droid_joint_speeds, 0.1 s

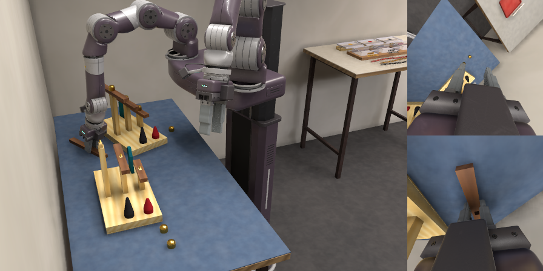R joints 4 65 23 88 -97 19 -13, 441 -286 18, 9 -33 -94, 97 26 0, 23. L joints 35 1 15 124 -2 21 77, 352 393 361, 27 20 -94, 90 31 32, 46. Torso joints 812. Base. Camera 901 1131 845, -51 -71 -48, -81 58 -1

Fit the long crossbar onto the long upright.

[0.00, -0.10, -0.01, 0.09, 0.03, 0.00, -0.03, 1.00, 0.00, 0.00, 0.00, 0.00, 0.01, 0.00, -0.01, 0.51, 0.000, 0.000, 0.000, 0.00]
